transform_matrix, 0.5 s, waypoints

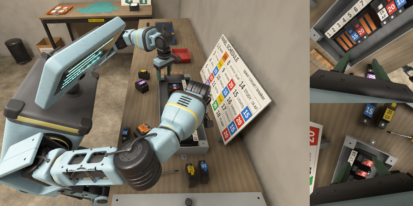R 595 -137 970, 0 0 -100, -87 -48 -1, 65. L 554 252 986, 1 1 -100, -84 -54 -1, 65. Base. Camera 393 -580 1565, 9 73 -68, 99 -15 -2
right matrix: 0.485 -0.875 0.004 0.595 -0.875 -0.485 0.004 -0.137 -0.001 -0.006 -1.000 0.970; gripper: 0.065
left matrix: 0.538 -0.843 0.007 0.554 -0.843 -0.538 0.006 0.252 -0.001 -0.009 -1.000 0.986; gripper: 0.065
base: 0.000 0.000 0.000

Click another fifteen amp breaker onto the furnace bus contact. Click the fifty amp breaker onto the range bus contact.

right matrix: 0.965 -0.261 0.005 0.609 -0.261 -0.965 0.009 -0.264 0.003 -0.010 -1.000 0.964
left matrix: 1.000 0.000 -0.010 0.463 0.000 -1.000 0.000 0.291 -0.010 0.000 -1.000 0.983
